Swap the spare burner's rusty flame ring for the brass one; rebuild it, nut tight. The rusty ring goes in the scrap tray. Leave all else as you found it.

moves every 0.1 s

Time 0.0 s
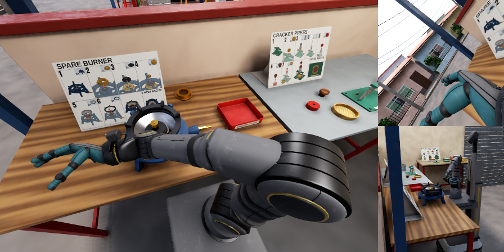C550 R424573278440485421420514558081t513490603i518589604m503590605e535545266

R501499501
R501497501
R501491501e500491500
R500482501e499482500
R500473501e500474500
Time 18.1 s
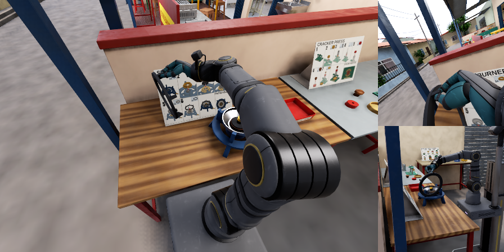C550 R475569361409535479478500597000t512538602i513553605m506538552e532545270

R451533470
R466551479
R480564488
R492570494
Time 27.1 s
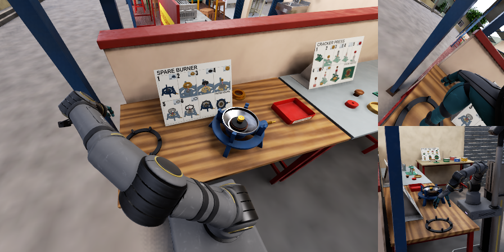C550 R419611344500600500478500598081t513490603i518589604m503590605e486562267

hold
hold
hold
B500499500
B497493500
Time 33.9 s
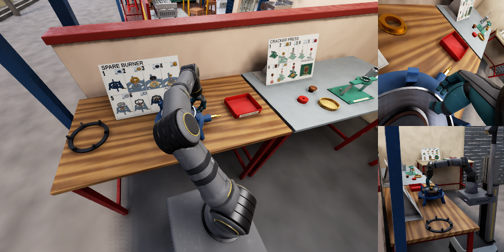C550 R508627382466594490590535526025t513520605i518558606m503558605e493566299

Rt500506500i500494500
Rt500505500i500494500m500495500
Rt500505500i500494500m500495500
Rt500505500i500494500m500495500
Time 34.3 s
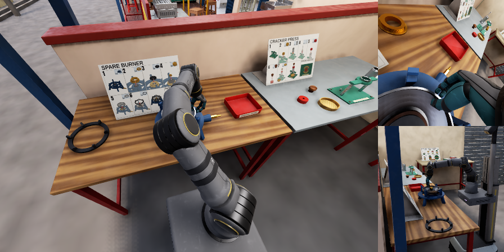C550 R508627382466594490590535526012t513527605i518550606m503552605e493566299

Rt500505500i500493500m500495500
Rt500505500i500493500m500495500
Rt500505500m500495500
Rt500500499m500495500
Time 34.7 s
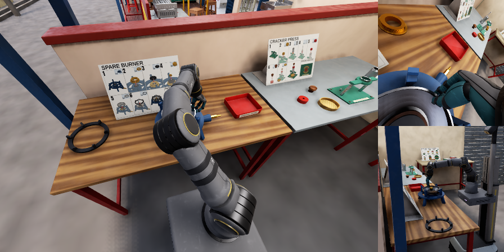C550 R508627382466594490590535526002t513531605i518544606m503546605e494566299

Rt501512496i499491497m500497499
Rt504532483i498478489m501492495
Rt508546466i496468478m501486490
Rt510547460i496465474m501485489
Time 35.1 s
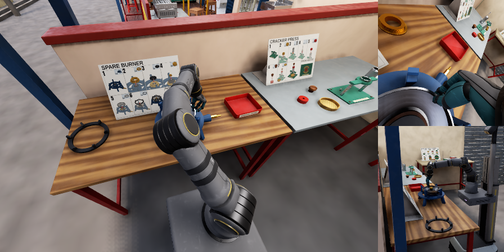C550 R508627382466594491590535526000t513533604i518542605m504543604e493566299

Rt510547460m500485490
hold
Ri495465473
hold
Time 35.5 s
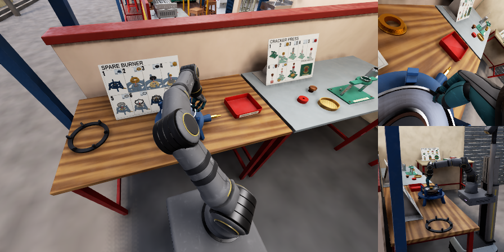C550 R508628382467594491590535526000t513534604i518542605m504543604e493566299

hold
R500492499500500498500
R500483500501500496500
R500472500501500495500
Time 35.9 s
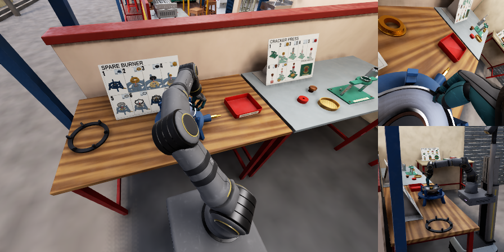C550 R508625382469595491591532526000t513534604i518542605m504542604e493566298

R500463500501499497500
R499457499500496499500
R494453497500493500500
R479459492500489500500
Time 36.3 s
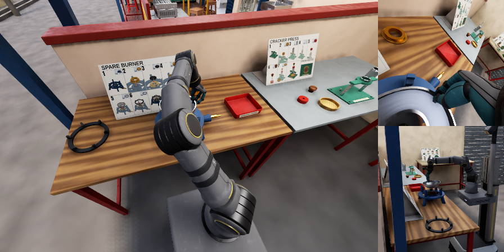C550 R507612381472596491591529531000t513534604i518541605m504543604e495563297

R463469487500485500500
R446482481500483501500e492495479
R436491477499482501500
R429496475499481501500
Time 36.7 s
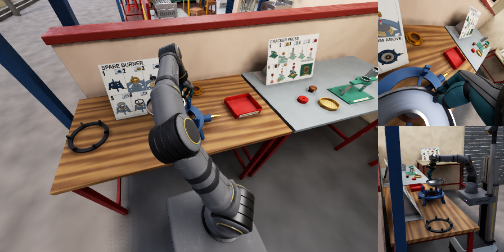C550 R491606376474596486584529546000t513534604i518541605m504543604e493561291

R426498474499481501500
R425499473499481501500i495466474m500486492
R425500473499481501500
R426504474500479501500
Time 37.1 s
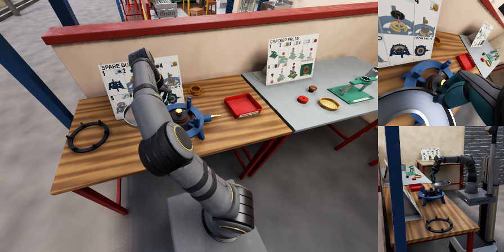C550 R468606368478596481573529562000t513534604i518541605m504543604e489562286

R427510474500478501500
R432522476500477501500
R438535478499476501500
R450550482499475501500e483515491
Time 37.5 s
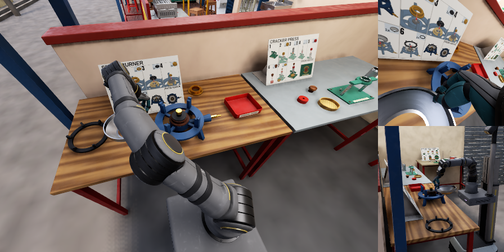C550 R447614360483596476555529578000t513534604i518541605m504543604e485566283

R463562487499475501500
R477569492500477501500
R489570497500480501500
R496563499500483501500
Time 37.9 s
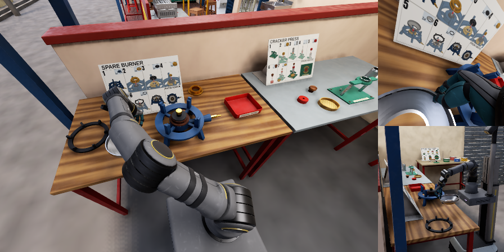C550 R439634357489595472535530589000t513534604i518541605m504543604e480570281

R500554500500487500500
R501541500500491500500
R501530500
R502518500
